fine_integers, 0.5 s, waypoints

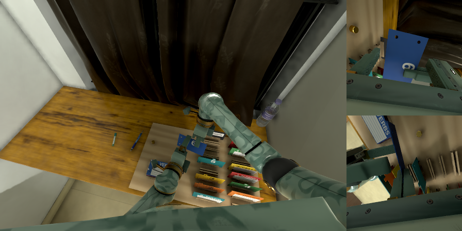R 388 -137 932, -26 15 -95, 83 -47 -31, 1. L 386 -88 919, 83 -48 -30, 26 -15 95, 96. Base. Camera 96 -7 1541, 60 -5 -80, -9 -100 0
38818,-13689,93182,-24771,-14385,2238,94,38552,-8795,91936,16789,9661,7104,9599,0,0,0

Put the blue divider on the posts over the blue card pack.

38839,-13692,93191,-24767,-14382,2243,0,39681,-9413,91471,16875,9739,7035,9599,32,-13,5
